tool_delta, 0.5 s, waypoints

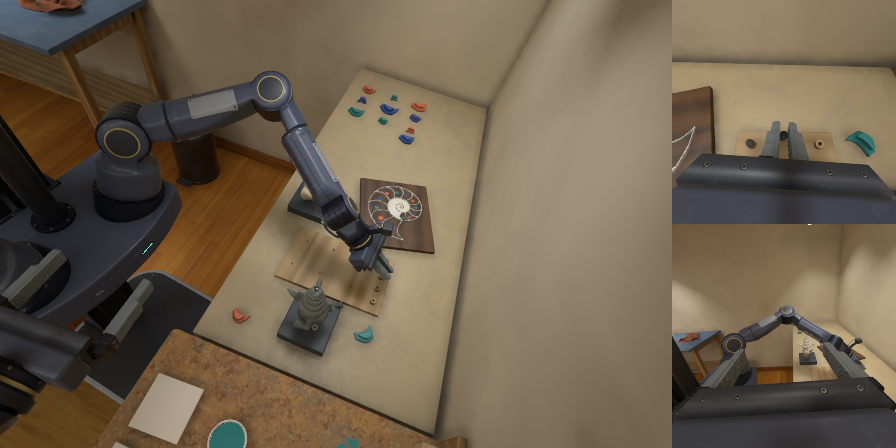R -239 434 215, 27 7 96, 96 2 -27, 110. L 245 800 459, 66 70 -27, -40 3 -92, 11. Base. Camera 875, 11 79 60, 99 -14 0

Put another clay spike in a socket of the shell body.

R500500499500500500500 L575644472519475532489 B500500500
